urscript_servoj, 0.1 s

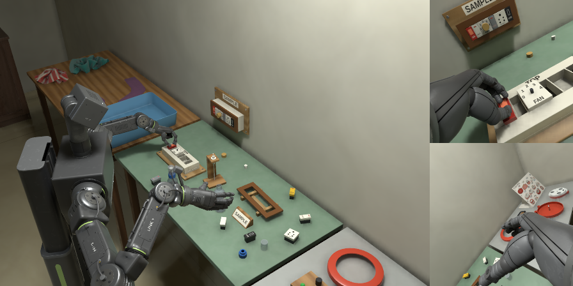R joints 57 75 -34 139 49 -65 133, 492 -216 406, 59 72 -37, 75 -65 -9, 81, tips 13 -10 103, 18 89 104, 3 90 105, -11 90 102, -24 88 86. L joints -44 50 46 97 77 -44 4, 352 582 73, 24 -23 -94, -88 -46 -11, 13, tips 14 -29 103, 20 -56 105, 5 -53 104, -8 -34 55, -18 -33 50. Torso joints 707. Base. Camera 365 -1383 1378, 9 83 -56, 99 -13 -4
servoj([0.9925, 1.3155, -0.6003, 2.4209, 0.8613, -1.1262, 2.3295]) # right
rq_move(0) # right
set_thumb([0.013, -0.010, 0.103]) # right
set_index([0.018, 0.089, 0.104]) # right
set_middle([0.003, 0.090, 0.105]) # right
set_ring([-0.011, 0.090, 0.102]) # right
set_little([-0.024, 0.088, 0.086]) # right
servoj([-0.7639, 0.8763, 0.8055, 1.6896, 1.3451, -0.7667, 0.0760]) # left
rq_move(214) # left
set_thumb([0.014, -0.029, 0.103]) # left
set_index([0.020, -0.056, 0.105]) # left
set_middle([0.005, -0.053, 0.104]) # left
set_ring([-0.008, -0.034, 0.055]) # left
set_little([-0.018, -0.033, 0.050]) # left
set_torso([0.707])
set_base([0.000, 0.000, 0.0000])

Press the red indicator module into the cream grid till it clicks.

servoj([1.0015, 1.3016, -0.6026, 2.4171, 0.8616, -1.1400, 2.3244]) # right
servoj([-0.7528, 0.8759, 0.7795, 1.6719, 1.3455, -0.7552, 0.0669]) # left
rq_move(145) # left
set_thumb([0.010, -0.011, 0.106]) # left
set_middle([0.005, -0.061, 0.108]) # left
set_ring([-0.008, -0.034, 0.056]) # left
set_little([-0.018, -0.033, 0.051]) # left
set_base([0.000, 0.000, -0.0001])
